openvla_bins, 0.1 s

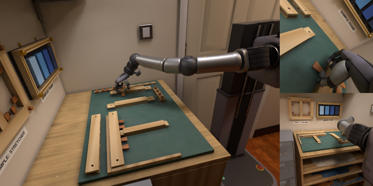R -102 -8 909, 8 89 44, -98 14 -12, 16, tips 14 20 90, 14 59 91, 5 37 62, -8 34 55. Base. Camera 449, -8 -88 -46

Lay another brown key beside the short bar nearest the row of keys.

128 123 126 128 128 128 51 128 128 128 128 128 128 128 128 128 128 128 128 128 128 128
